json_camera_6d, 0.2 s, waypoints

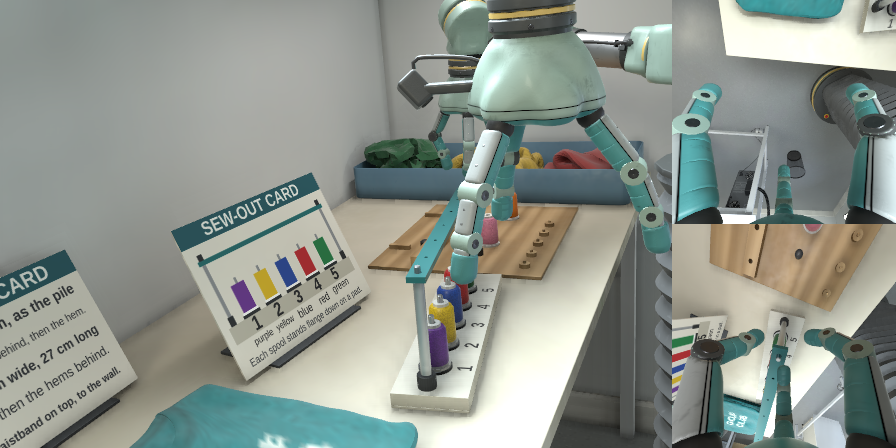R 223 -103 1233, 5 95 30, 81 14 -57, 52, tips 0 -34 147, 29 17 146, -30 17 147. L 155 7 551, 11 95 29, -12 -28 95, 142, tips 0 82 147, 71 -41 147, -71 -41 147. Camera 506, -11 -95 -29
{"right": {"position": [0.223, -0.103, 1.233], "rotation": [0.582, -0.275, 0.765, 0.812, 0.137, -0.568], "gripper": 0.052, "thumb": [0.000, -0.034, 0.147], "index": [0.029, 0.017, 0.146], "middle": [-0.030, 0.017, 0.147]}, "left": {"position": [0.155, 0.007, 0.551], "rotation": [-0.986, 0.145, -0.087, -0.125, -0.278, 0.952], "gripper": 0.142, "thumb": [0.000, 0.082, 0.147], "index": [0.071, -0.041, 0.147], "middle": [-0.071, -0.041, 0.147]}}

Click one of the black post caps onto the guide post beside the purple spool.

{"right": {"position": [0.243, -0.101, 1.300], "rotation": [0.688, -0.277, 0.671, 0.721, 0.145, -0.678], "gripper": 0.052, "thumb": [0.000, -0.034, 0.147], "index": [0.030, 0.018, 0.146], "middle": [-0.030, 0.017, 0.147]}, "left": {"position": [0.155, 0.007, 0.551], "rotation": [-0.985, 0.146, -0.088, -0.126, -0.278, 0.952], "gripper": 0.142, "thumb": [0.000, 0.082, 0.147], "index": [0.071, -0.041, 0.147], "middle": [-0.071, -0.041, 0.147]}}
